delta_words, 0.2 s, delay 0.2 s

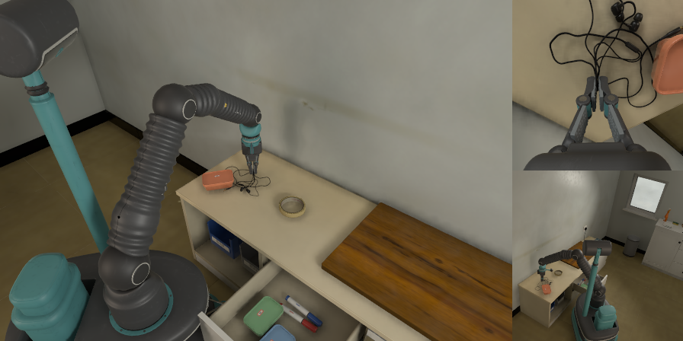R -49 844 1103, 0 100 0, -100 0 -8, 2. Camera 1282, -3 61 79, 100 4 0

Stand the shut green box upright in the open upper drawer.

R left 22 down 12 away 13 ccw 10 close 2
